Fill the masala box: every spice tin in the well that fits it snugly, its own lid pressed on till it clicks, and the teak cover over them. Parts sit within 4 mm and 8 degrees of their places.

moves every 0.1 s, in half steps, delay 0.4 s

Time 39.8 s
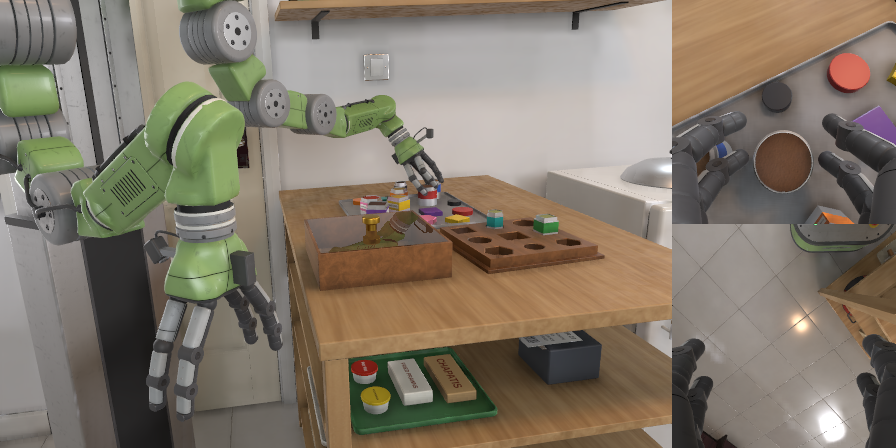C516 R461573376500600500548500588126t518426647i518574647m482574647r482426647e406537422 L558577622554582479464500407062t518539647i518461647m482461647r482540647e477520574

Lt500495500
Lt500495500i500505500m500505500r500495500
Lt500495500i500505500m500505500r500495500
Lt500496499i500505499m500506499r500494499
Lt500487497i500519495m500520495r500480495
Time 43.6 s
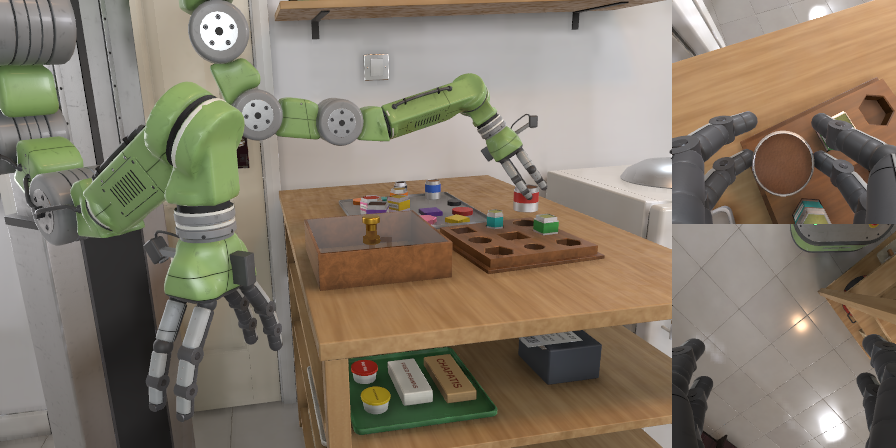C516 R461573376500600500548500588126t518426647i518574647m482574647r482426647e406537422 L603565545556582487477500403044t518530647i518470647m482467647r482533647e493522536

L496508498500522500500r500480496
L498508499500530500500m500519496r500480495
L498508499500534500500r500479495
L496508498499534502500m500519496
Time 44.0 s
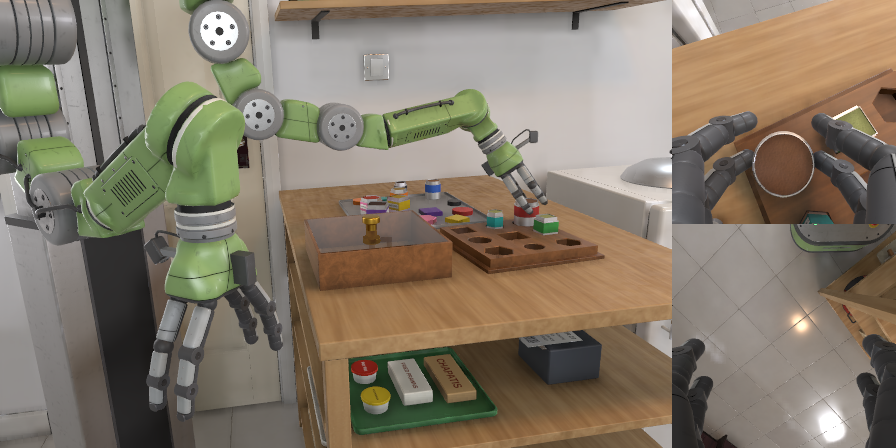C516 R461573376500600500548500588126t518426647i518574647m482574647r482426647e406537422 L604573545556582487477500403044t518530647i518470647m482468646r482533647e493525536

L495506497499534502500m500519496r500478495
L494506499500536500500
L494508499500534500500t500502500i500498500m500518496
L494508499500522500500r500479495
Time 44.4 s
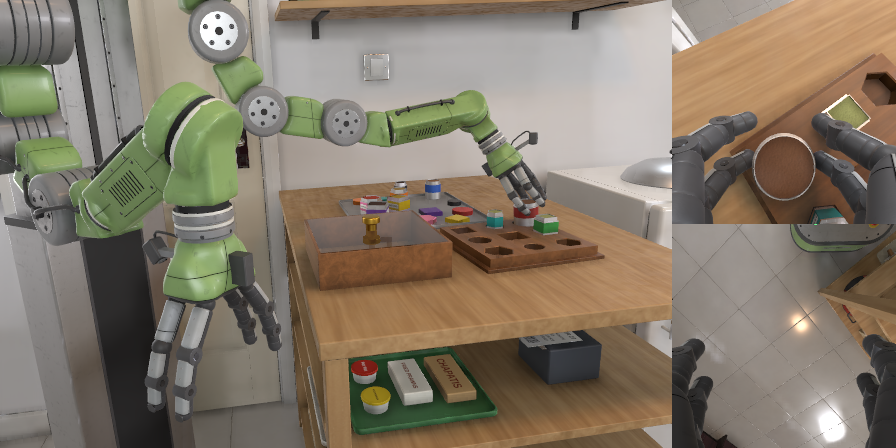C516 R461573376500600500548500588126t518426647i518574647m482574647r482426647e406537422 L603573545554581478462500408044t518530647i518470647m482468646r482533647e496522539

L496508500502506501500
Lt500506500i500494500m500512498r500484496
L496506500499498502500t500510500i500490500m500506499r500490497
Lm500504499r500491498
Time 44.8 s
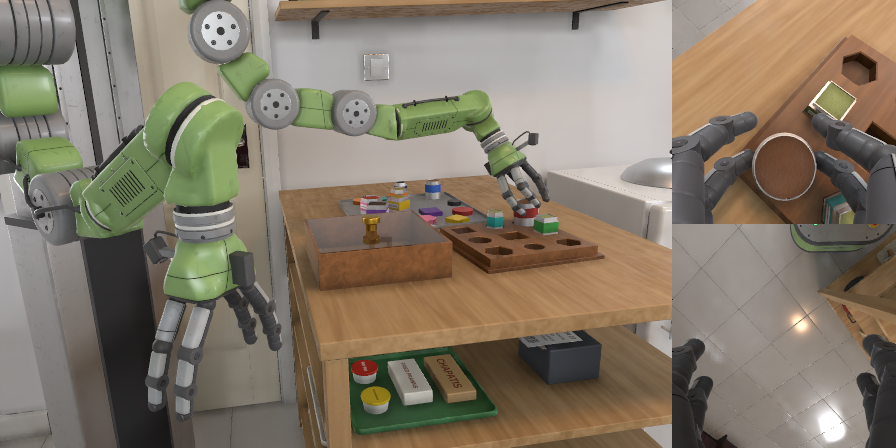C516 R461573376500600500548500588126t518426647i518574647m482574647r482426647e406537422 L603574544546581464438500421045t518530647i518470647m482468646r482533647e501518543

Lm500502499r500493498
Lm500501499r500495499
Lm500499500r500496499
Lm500498500r500498500
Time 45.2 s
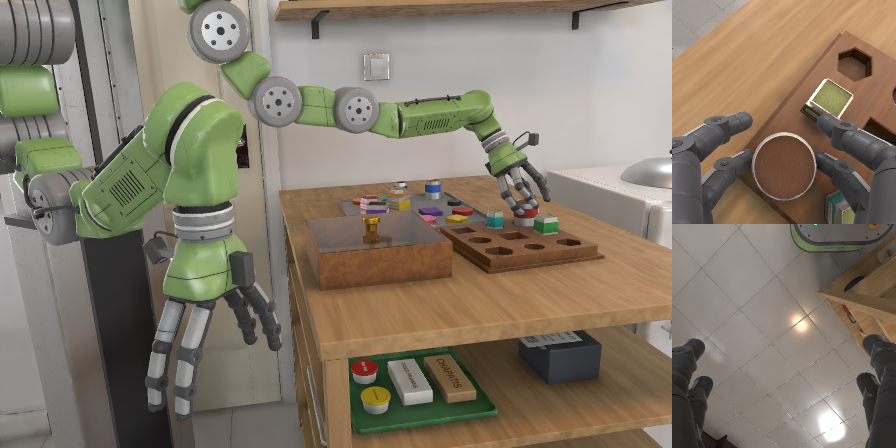C516 R461573376500600500548500588126t518426647i518574647m482574647r482426647e406537422 L603574544545582464436500423057t518537647i518464647m482468646r482533646e501517543

Lm500497500r500499500
Lm500496500r500501500
L498498499m500494500r500503500
Lm500495501r500504501
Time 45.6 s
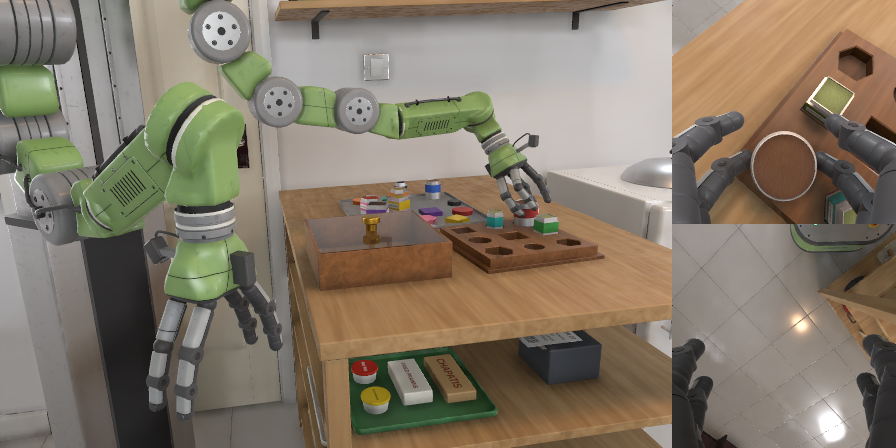C516 R461573376500600500548500588126t518426647i518574647m482574647r482426647e406537422 L603575544544582463437500423067t518542647i518459646m482466646r482533646e501517543

Lr500505501
Lm500498500r500505500
L496496498r500504500
L496482498
L496464498t500499500i500501500m500501500r500499500
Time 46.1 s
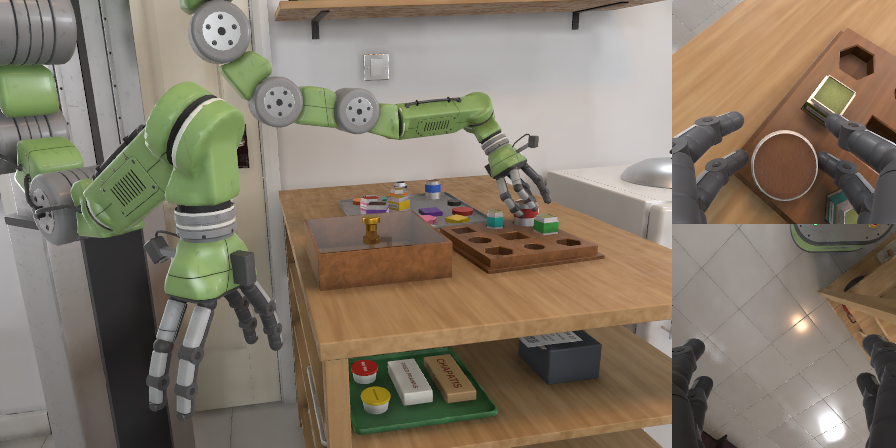C516 R461573376500600500548500588126t518426647i518574647m482574647r482426647e406537422 L603575544544582463437500423067t518542647i518459646m482461646r482536646e501517543

L496454500t500493500i500507500m500507500r500492500
L496456500t500488500i500512500m500512500r500488500
L498468499t500488500i500512500m500512500r500488500
Lt500488500i500512500m500512500r500488500
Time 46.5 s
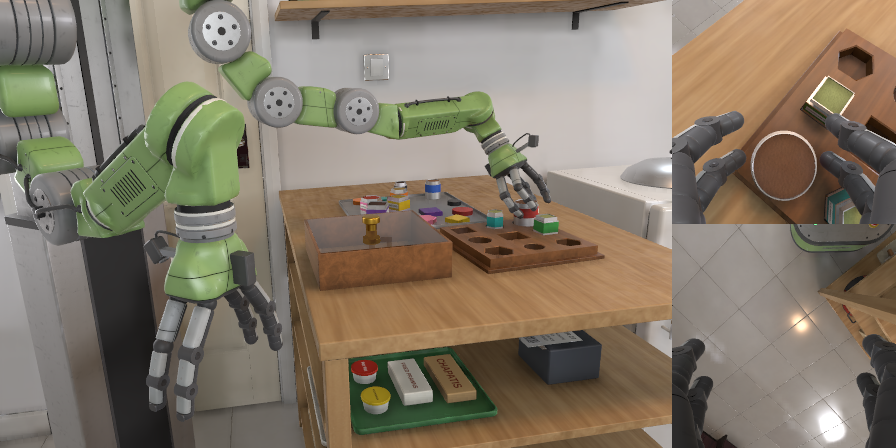C516 R461573376500600500548500588126t518426647i518574647m482574647r482426647e406537422 L603574544544582463437500423067t518542647i518459646m482458646r482541647e501517543

L498496499t500498500i500505500m500505500r500496500
Lt500487496i500518495m500518495r500482495
Lt500496500i500502500m500502500r500497500
Lt500496499i500505499m500505499r500495499
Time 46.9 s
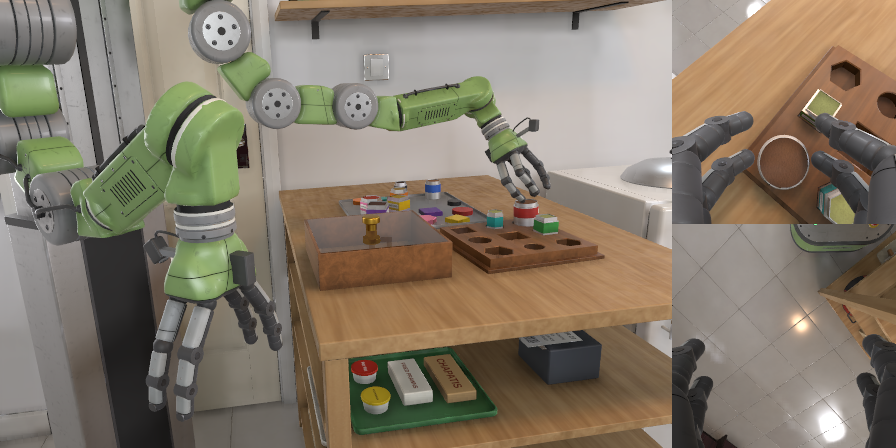C516 R461573376500600500548500588126t518426647i518574647m482574647r482426647e406537422 L603566544544582463437500423047t518531647i518468647m482468647r482531647e501514543

Lt500485495i500521492m500521492r500480492
Lt500497500i500504500m500504500r500496500
Lt500504502i500494503m500494503r500506503
Lr500514505
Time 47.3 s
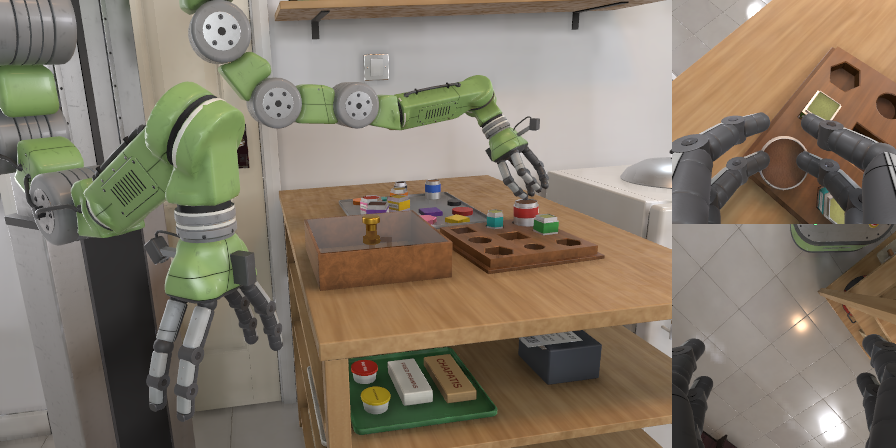C516 R461573376500600500548500588126t518426647i518574647m482574647r482426647e406537422 L603565544544582463436500423022t518520645i518482644m482481644r482518644e501514543

L496498498
hold
L496504500m500499500
L493516501
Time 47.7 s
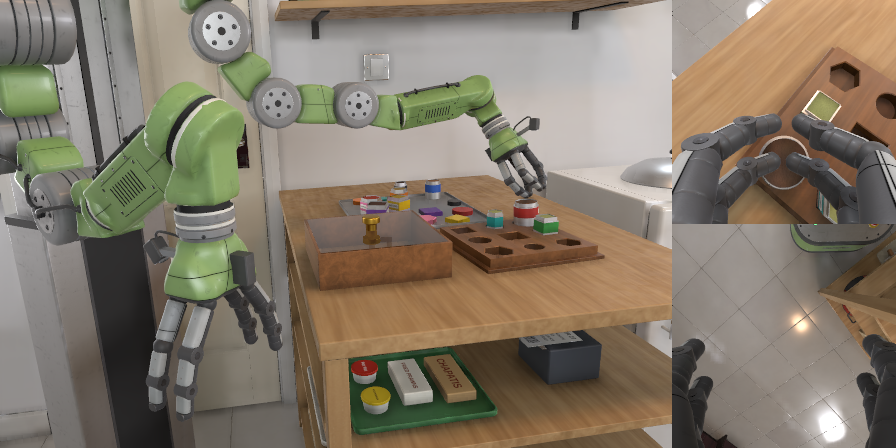C516 R461573376500600500548500588126t518426647i518574647m482574647r482426647e406537422 L603565544544582463436500423013t518516645i518487644m482486644r482513644e501514543

L492526503
L493534501
L494546499
L494556499r500499501
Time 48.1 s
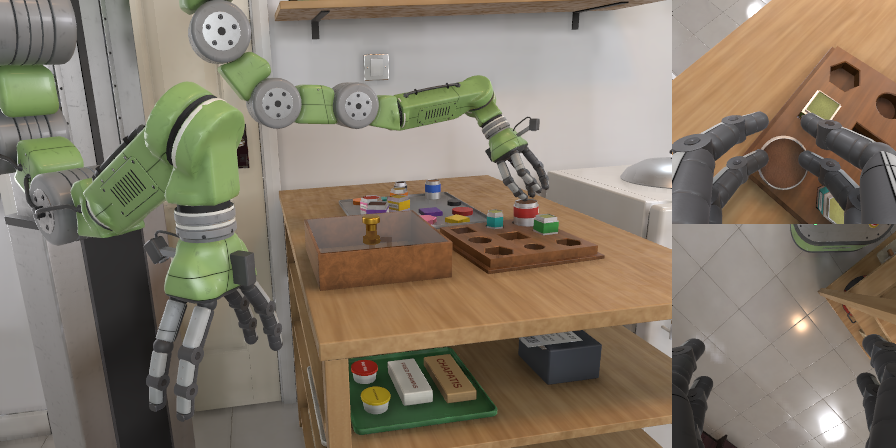C516 R461573376500600500548500588126t518426647i518574647m482574647r482426647e406537422 L603566544544582463436500423026t518521647i518479647m482479647r482521646e501514543

L494560499
L496558498m500499502r500499502
L501542498
Lm500498503r500501503
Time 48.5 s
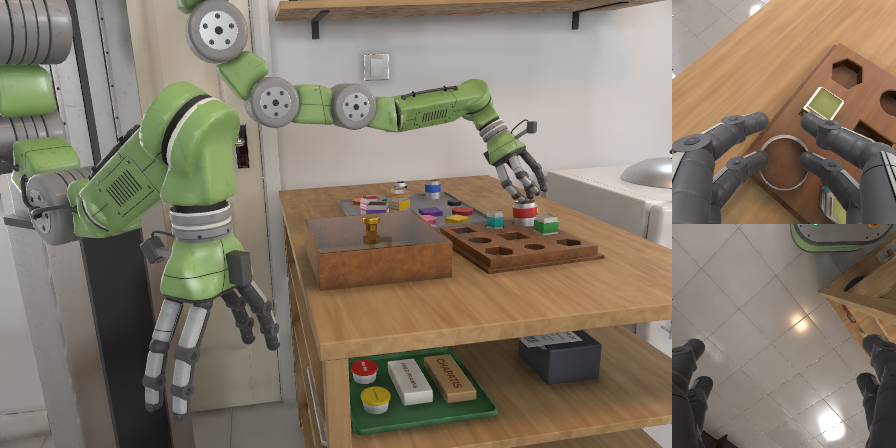C516 R460573376500600500548500588126t518426647i518574647m482574647r482426647e406537422 L602567545546581464437501423026t518521647i518479647m482479645r482522645e501515544

hold
L490524502m500497502
L493508501
L495494502t500505500i500495500m500491501r500508502
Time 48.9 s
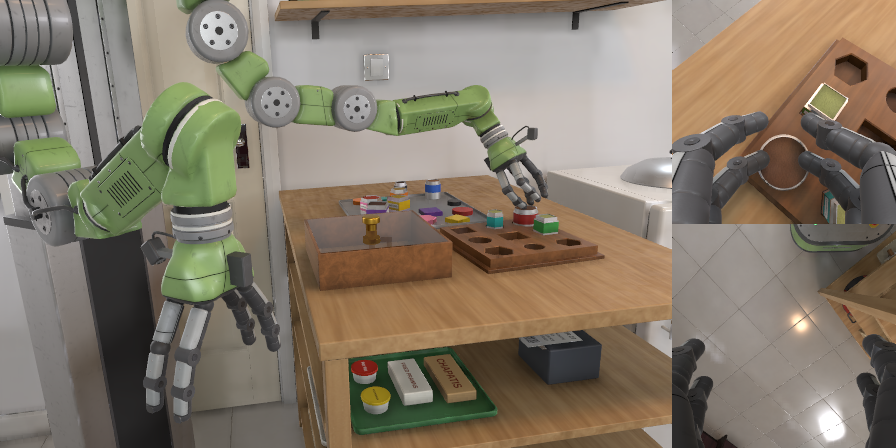C516 R461573375500600500548500588126t518426647i518574647m482574647r482426647e406537422 L603571544546581464437501423026t518521647i518479647m482480646r482521645e501516543

L496482500t500511500i500489500m500484501r500516501
L486476506t500512500i500488500m500482500r500519500
L470478516501502498500m500492499r500510499
L448488530m500499499r500502499
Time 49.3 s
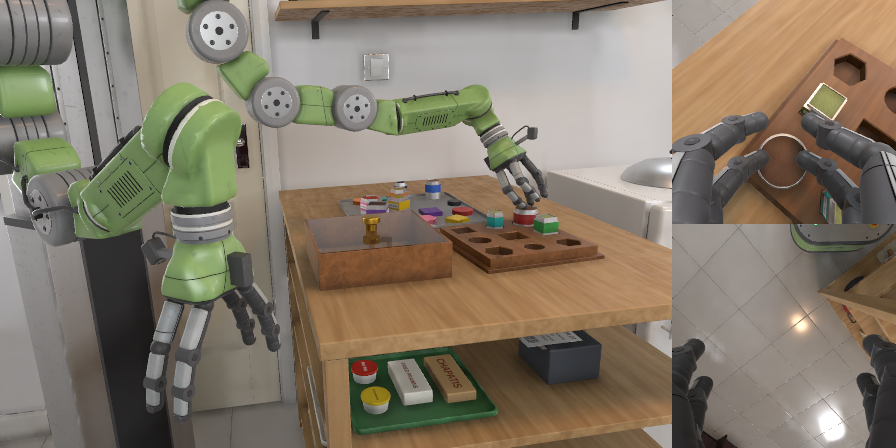C516 R461573376500600500548500588126t518426647i518574647m482574647r482426647e406537422 L602570544545582463437500423026t518521647i518479647m482479647r482519647e501516543

L432494544500504500500m500503499r500498499
L421496553e451530518
L417498555500504500500
L415500556499506502500
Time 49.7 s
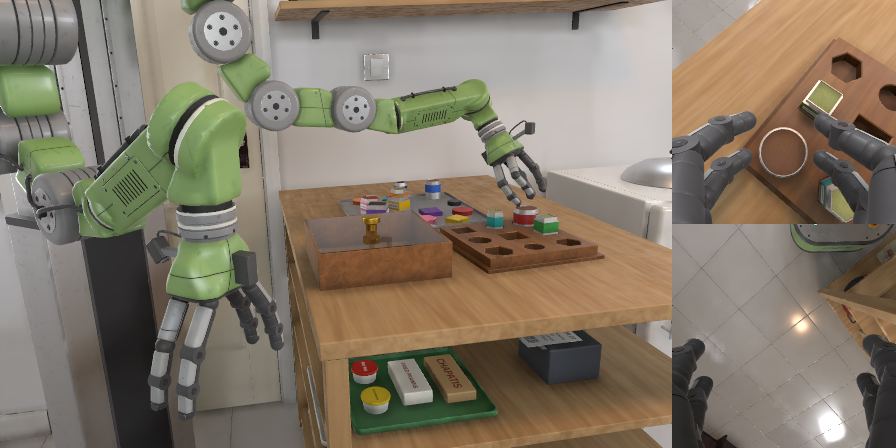C516 R462573376499600500548501588126t518426647i518574647m482574647r482426647e406537422 L600567546544582463436500423049t518533647i518468647m482463648r482536648e498516544

L414498558499506502500
L414498558
L414500558500504500500
L414500558500506500500
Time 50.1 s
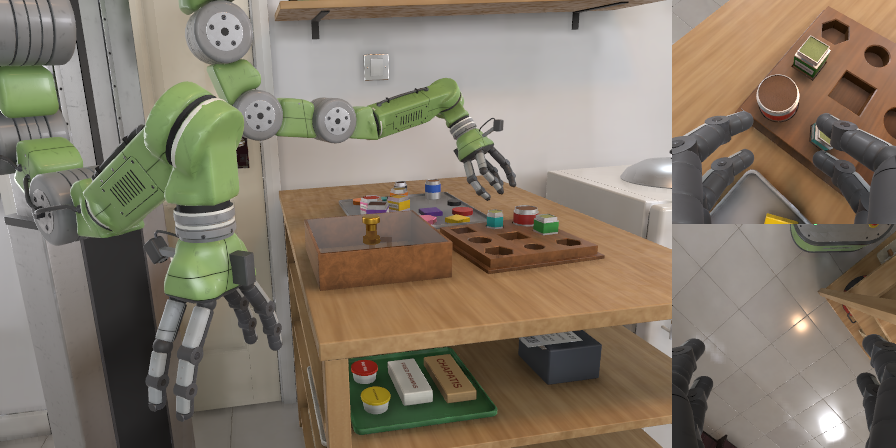C516 R461573376500600500548500588126t518426647i518574647m482574647r482426647e406537422 L584566557544582463435501424052t518534647i518466647m482466647r482534647e487523547

L414500558499506502500
L413500560
L413502560499504502500
L416504557500506500500
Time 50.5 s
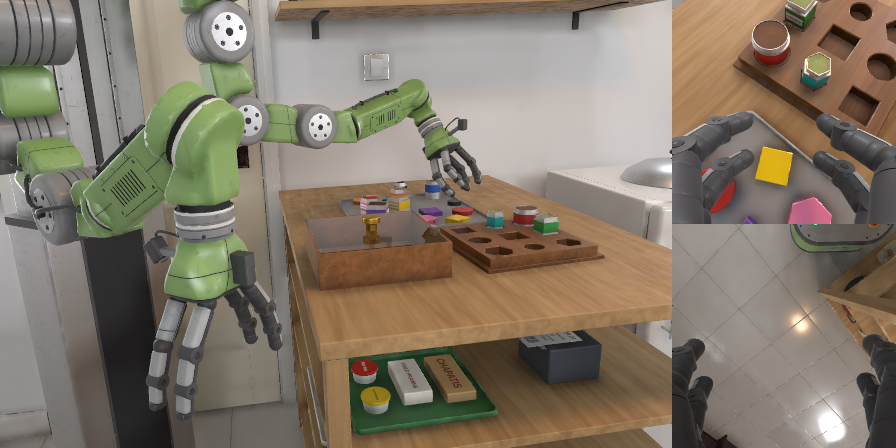C516 R461573376500600500548500588126t518426647i518574647m482574647r482426647e406537422 L569566567543582462433500426052t518534647i518466647m482466647r482534647e476525550

L421508553
L434510544499504502500e479504516
L451508532
L471504519
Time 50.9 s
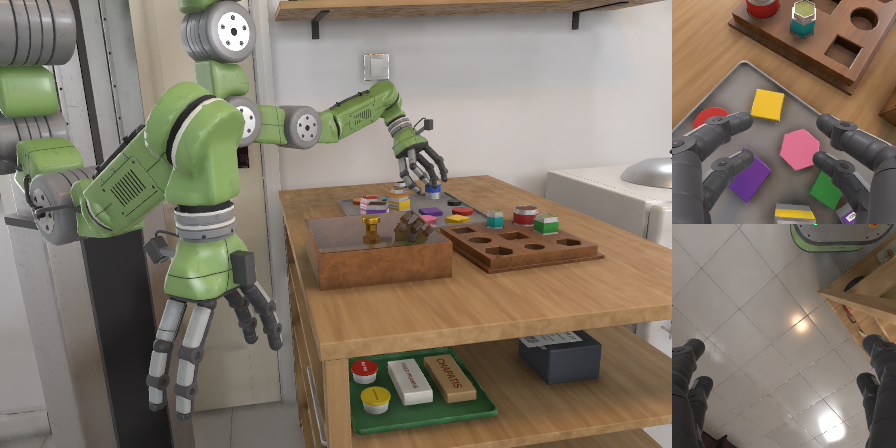C516 R461573376500600500548500588126t518426647i518574647m482574647r482426647e406537422 L548567582542582460430500428052t518534647i518466647m482466647r482534647e468526553

L486500506
L496498500
L498498499
hold
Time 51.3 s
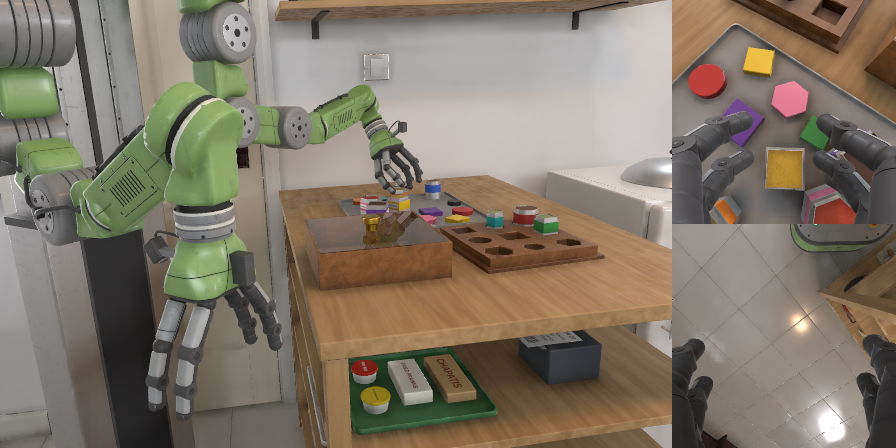C516 R461573376500600500548500588126t518426647i518574647m482574647r482426647e406537422 L536568590541581458428500430052t518534647i518466647m482466647r482534647e463526556

L498508499500502500500
L499526497
L499538497501504498500
L499536497
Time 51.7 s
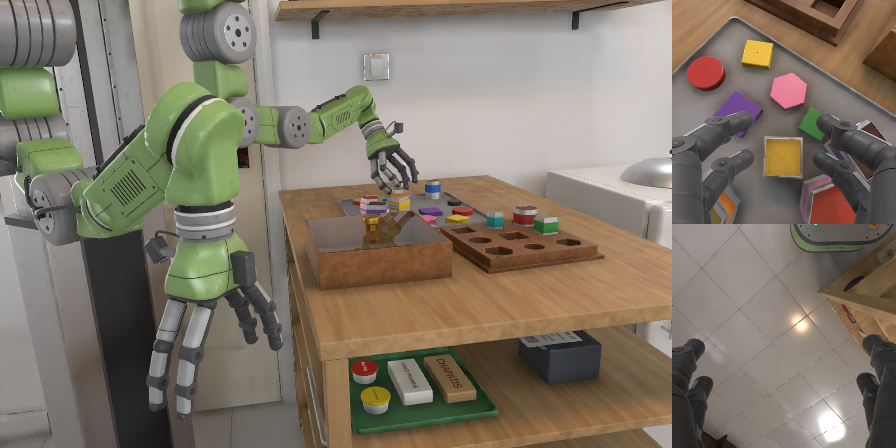C516 R461573376500600500548500588126t518426647i518574647m482574647r482426647e406537422 L533569592540582458428500430052t518534647i518466647m482466647r482534647e462526557

L498524499
hold
L496500500
hold
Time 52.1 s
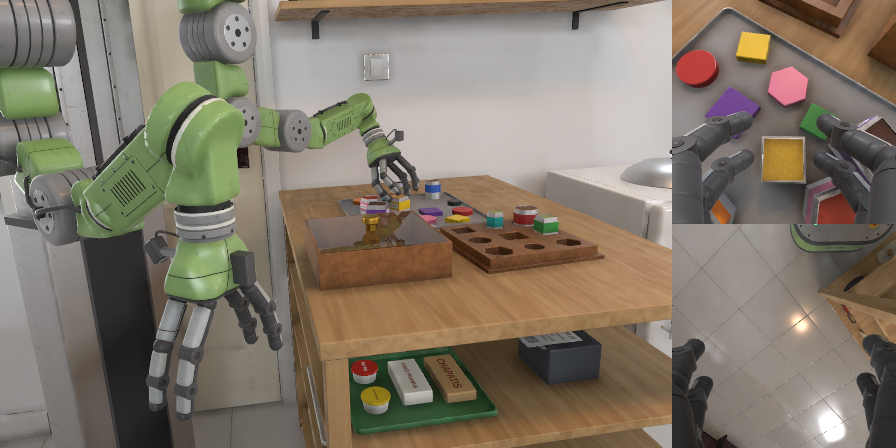C516 R461573376500600500548500588126t518426647i518574647m482574647r482426647e406537422 L534575592539581457427500432052t518534647i518466647m482466647r482534647e463528557

Lt500495500i500505500m500505500r500495500
hold
Lt500495500i500505500m500505500r500495500
Lt500495500i500506500m500505500r500494500
